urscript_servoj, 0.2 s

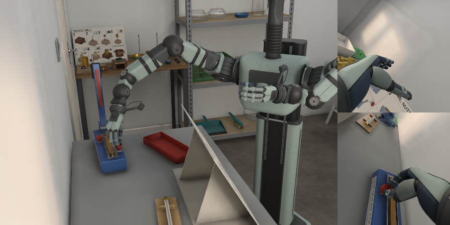R joints 127 22 -29 72 -39 -17 -23, 598 -414 92, 1 0 -100, 96 27 1, 12, tips 15 25 104, 19 48 104, 5 50 103, -9 35 48. L joints 142 34 20 137 -61 50 -1, 483 50 356, 37 -91 17, -92 -39 -10, 81, tips 13 10 103, 18 -89 104, 3 -89 105, -11 -90 102. Torso joints 668. Base. Camera 1606 510 755, -77 -52 -37, -54 84 -4
servoj([2.2133, 0.3791, -0.5022, 1.2650, -0.6868, -0.3040, -0.3974]) # right
rq_move(218) # right
set_thumb([0.015, 0.025, 0.104]) # right
set_index([0.019, 0.048, 0.104]) # right
set_middle([0.005, 0.050, 0.103]) # right
set_ring([-0.009, 0.035, 0.048]) # right
servoj([2.4741, 0.5893, 0.3469, 2.3924, -1.0570, 0.8741, -0.0200]) # left
rq_move(0) # left
set_thumb([0.013, 0.010, 0.103]) # left
set_index([0.018, -0.089, 0.104]) # left
set_middle([0.003, -0.089, 0.105]) # left
set_ring([-0.011, -0.090, 0.102]) # left
set_torso([0.668])
set_base([0.000, 0.000, 0.0000])

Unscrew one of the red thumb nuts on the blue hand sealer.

servoj([2.0328, 0.5528, -0.3489, 0.8969, -0.9006, -0.6054, -0.5680]) # right
rq_move(216) # right
set_thumb([0.013, 0.026, 0.104]) # right
set_index([0.019, 0.050, 0.105]) # right
set_middle([0.005, 0.051, 0.104]) # right
set_ring([-0.009, 0.036, 0.047]) # right
servoj([2.4729, 0.5829, 0.3477, 2.3831, -1.0496, 0.8751, -0.0061]) # left
